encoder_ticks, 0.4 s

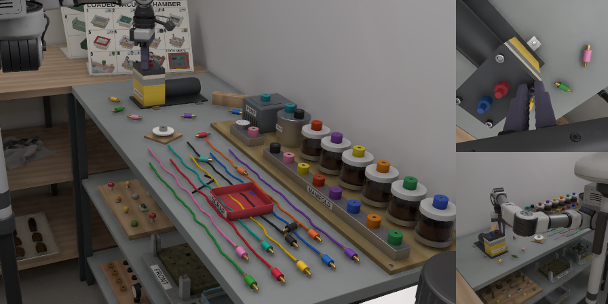R joints -77 98 85 105 81 93 8, 687 193 143, 0 0 -100, -61 -79 0, 9. Torso joints 660. Base. Camera -174 -1436 680, 54 73 -41, 82 -58 5
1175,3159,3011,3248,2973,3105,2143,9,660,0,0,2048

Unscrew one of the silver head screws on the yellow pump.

1172,3184,3030,3246,2951,3078,1562,0,660,0,0,2048
